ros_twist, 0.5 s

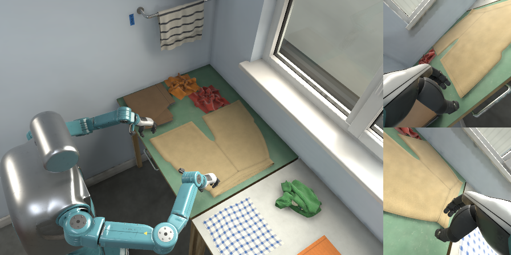R 661 -223 861, 0 0 -100, 100 0 0, 45, tips 15 17 124, 21 76 125, 4 78 126. L 558 213 869, 0 0 -100, -100 0 0, 44, tips 15 -18 124, 21 -77 125, 4 -77 125. Base. Camera 188 -773 2218, 35 52 -78, 85 -52 3

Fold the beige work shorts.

right_twist: {linear: {x: 0.070, y: -0.044, z: -0.046}, angular: {x: 0.00, y: 0.00, z: 0.00}}
right_gripper: {position: 0.048}
right_thumb: {thumb_x: 0.000, thumb_y: 0.000, thumb_z: 0.000}
right_index: {index_x: 0.000, index_y: 0.000, index_z: 0.000}
right_middle: {middle_x: 0.000, middle_y: 0.000, middle_z: 0.000}
left_twist: {linear: {x: 0.049, y: -0.033, z: -0.059}, angular: {x: 0.00, y: 0.00, z: 0.00}}
left_gripper: {position: 0.048}
left_thumb: {thumb_x: 0.000, thumb_y: 0.000, thumb_z: 0.000}
left_index: {index_x: 0.000, index_y: 0.000, index_z: 0.000}
left_middle: {middle_x: 0.000, middle_y: 0.000, middle_z: 0.000}
cmd_vel: {linear: {x: 0.000, y: 0.000}, angular: {z: 0.000}}
